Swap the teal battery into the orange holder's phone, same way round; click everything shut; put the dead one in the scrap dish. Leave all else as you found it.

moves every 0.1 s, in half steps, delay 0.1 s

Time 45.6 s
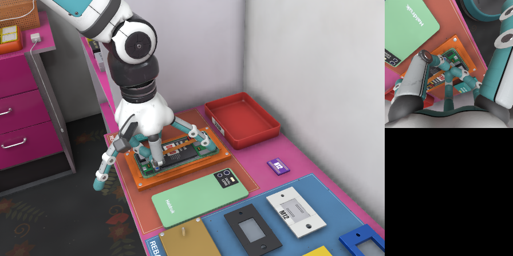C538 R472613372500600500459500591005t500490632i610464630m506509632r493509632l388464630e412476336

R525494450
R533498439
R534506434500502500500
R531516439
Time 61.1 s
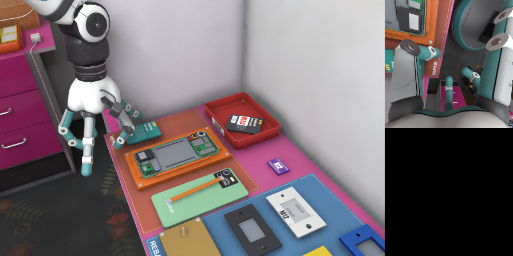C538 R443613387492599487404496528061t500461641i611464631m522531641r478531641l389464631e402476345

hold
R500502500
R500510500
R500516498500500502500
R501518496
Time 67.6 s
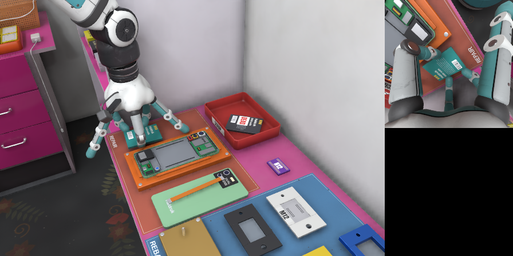C538 R460618399501600498467502594058t500463640i606466635m522531640r479531640l398467638e410482350

hold
R499504494500500502500
R499506496505500503500
hold
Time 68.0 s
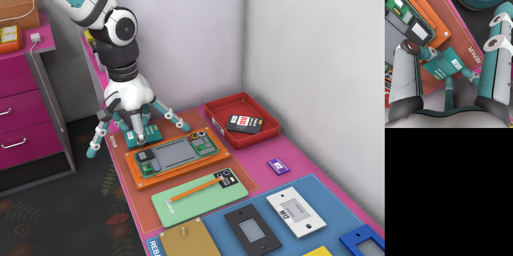C538 R460618399501600498467503594057t500465638i606466636m522530640r479530640l395466636e410482350

R499506496504500501500
hold
hold
hold
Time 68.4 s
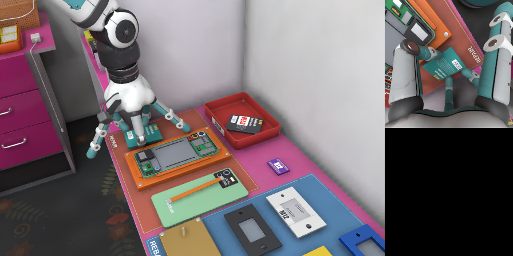C538 R460618399501600500467500594057t500465638i606466636m522530640r479531640l395466636e410481349

R497504496
R497502496
R499500496
R499498496
R499494496m498497498r502497498
R499492496
Rt500503499
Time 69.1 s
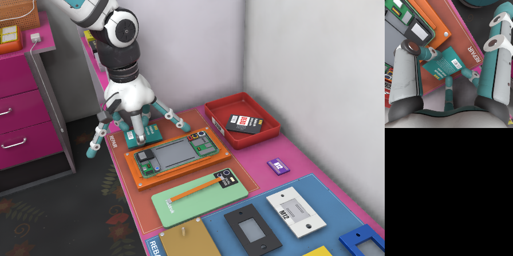C538 R460618399500600500467500594055t500465638i606466636m521529640r479530640l395466636e410481349

R497496496t500505497i499500501l501500500
Rt500506497i498501502m499497499r501497499l502500501
Rt500506496i497501502m499496498r501496498l503501502
Ri496501503l501500501
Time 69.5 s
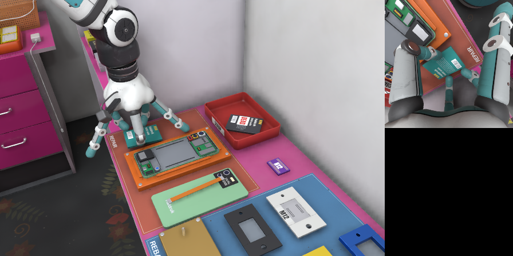C538 R460617398500600501467500594055t500465638i605466636m521530639r480529639l398467638e410481349

Rt500506496i497501502m499495498
Ri496501503r501495498l499500499
R500500498
R500502498
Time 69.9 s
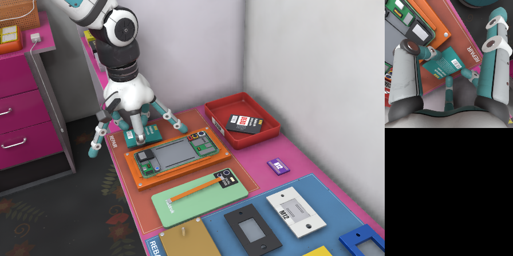C538 R460617398500600501467499594055t500465637i600467640m521529639r480529639l401468641e410481349

R500502498t500507497i500501500r500495498
R498502498
R498504498
hold
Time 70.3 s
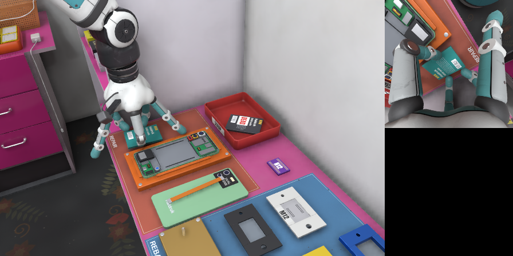C538 R460618399500600501467500594055t500465637i597469642m520529639r480529638l404469643e410481349

R499502496
hold
Ri503498498m500494499r500495499
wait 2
R500500498
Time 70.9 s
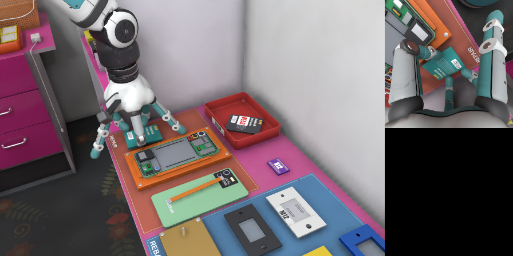C538 R460618398500600501467500594055t500465637i598468641m521529639r480529638l404470643e410481349

R500498498
R499496496
R497494496t500508496m501494498r499495499
R498490498
R500490498
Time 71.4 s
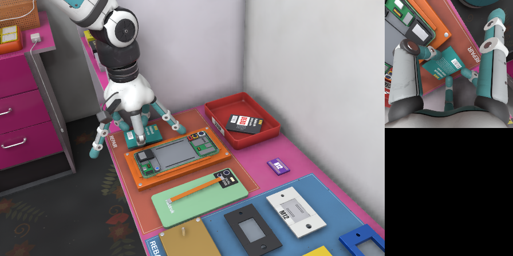C538 R460617398500600501467500594055t500465637i599468640m521529639r480529639l404470643e410481349

R503488495
R505488493
R510482488
R517476482
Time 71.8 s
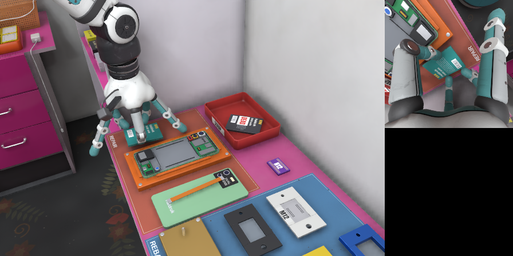C538 R461615398500600501467500594055t500465638i599468640m521529639r479529639l404469643e409480348

R527474472502498500500
R534478465504496499500
R541486460504494499500
R547494458504494499500r498494499l496498497
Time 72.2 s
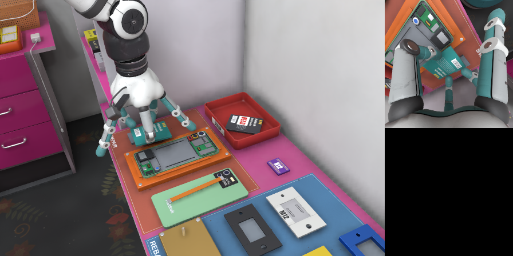C538 R467611392500600502465498594055t500465637i599468640m521529639r479529639l404469643e410478344

R545500459506494497500
R540504462506494497500
R530506468m498494498r505498498
R524508477502498500500
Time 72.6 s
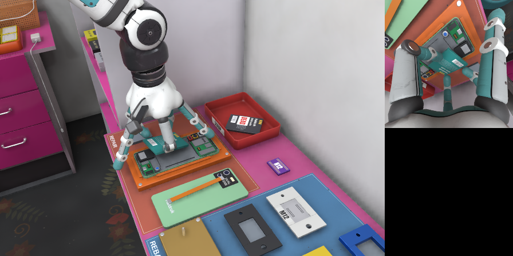C538 R477612384501600506461495592052t500468636i599468640m524529639r477524638l405469643e413479340

R513506485t500501500m495498498r504500498
R508504490t500499501
Rt500494501i513496489m499503498r498503498l483495486
Rt500496501m501503500r498503500
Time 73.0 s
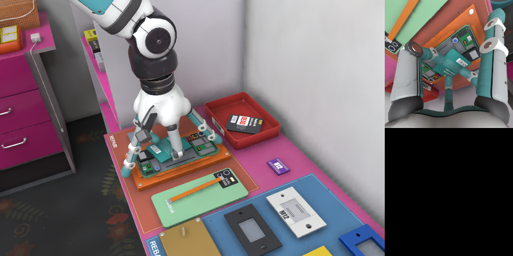C538 R480613381501600507460494592044t500471635i600467640m518524636r482524636l404469643e416480339

Rt500496500m502504501r498504501
Rt500496502i505499496m503504502r498503502l493498494
R500494498500498500500t500495505i504499496m504505505r497505505l496499497
R498492498500494500500t500496505l498499498
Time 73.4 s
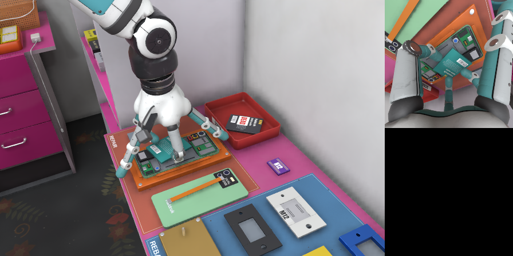C538 R480613381501600506460495592054t500465636i609465633m521529637r479528637l392465634e416480339

R496490503498486500500i504499496l496498497
R495490505496478501500i504499496l496498496
R495492507494472501500i504498496
R495494507494470501500
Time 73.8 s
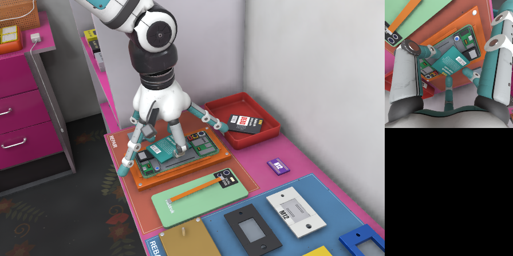C538 R479611382500600504449496586062t500462640i609465633m523532641r477532641l389464630e416480339

R495496507494476501500t500498501
R494498503496484501500i504499496
hold
R500498498
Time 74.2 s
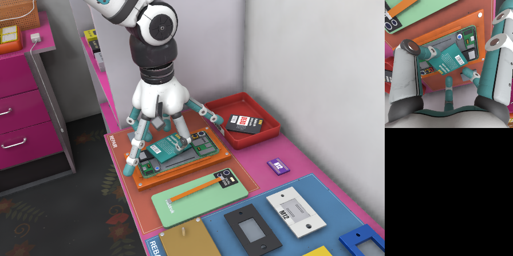C538 R478611384499600501436499577063t500461641i610464632m523532641r477532641l389464630e416480341

Ri503499497
hold
hold
R498504500500498502500i504499497
R498510502501498506500
